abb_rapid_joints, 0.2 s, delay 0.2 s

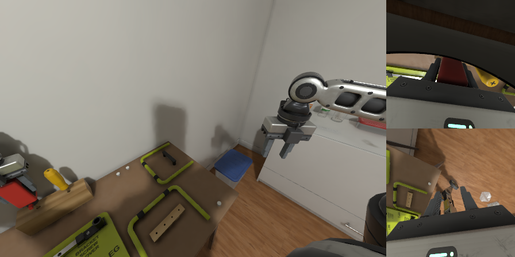R joints 66 101 -57 128 100 -94 59, 279 -400 266, 0 0 -100, -52 -85 0, 46. L joints 80 43 -80 58 -99 88 -146, 563 361 163, 0 1 -100, 34 -94 -1, 47. Torso joints 467. Base. Head -25 34. Camera 120 -38 559, 75 -36 -55, -43 -90 0
T_ROB_R: MoveAbsJ [66.3,101.5,-57.2,127.6,99.6,-94.4,59.3], vmax, fine, tool0;
T_ROB_R: g_MoveTo 46.0;
T_ROB_L: MoveAbsJ [79.6,43.0,-79.8,57.8,-98.5,88.4,-146.0], vmax, fine, tool0;
T_ROB_L: g_MoveTo 46.8;
Set_torso [466.9];
Set_base [0.0,0.0,0.0];
Set_head [-25.5,33.6];

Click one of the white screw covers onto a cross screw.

T_ROB_R: MoveAbsJ [66.3,101.5,-57.3,127.6,99.6,-94.4,59.2], vmax, fine, tool0;
T_ROB_L: MoveAbsJ [80.6,43.4,-79.6,58.4,-98.3,89.8,-145.7], vmax, fine, tool0;
T_ROB_L: g_MoveTo 61.8;
Set_base [-0.1,0.0,0.0];
